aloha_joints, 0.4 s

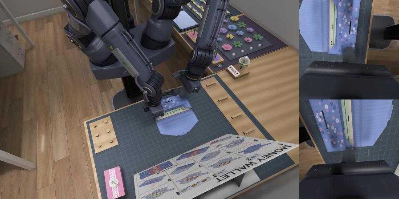R joints -27 55 -8 99 -20 37 -47, 450 -34 28, 0 -1 -100, 100 -6 0, 0. L joints 7 41 9 116 -26 26 -69, 404 129 33, -1 -26 -97, -100 4 0, 0. Torso joints 524. Base. Camera 799 -152 694, -54 16 -82, 38 92 -7
[0.120, 0.718, 0.166, 2.020, -0.450, 0.461, -1.196, 0.00, -0.478, 0.954, -0.147, 1.720, -0.354, 0.640, -0.822, 0.00, 0.524, 0.000, 0.000, 0.000]

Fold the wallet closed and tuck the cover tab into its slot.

[0.113, 0.720, 0.159, 2.026, -0.453, 0.456, -1.188, 0.00, -0.472, 0.973, -0.150, 1.719, -0.357, 0.618, -0.822, 0.00, 0.523, 0.000, 0.000, 0.000]
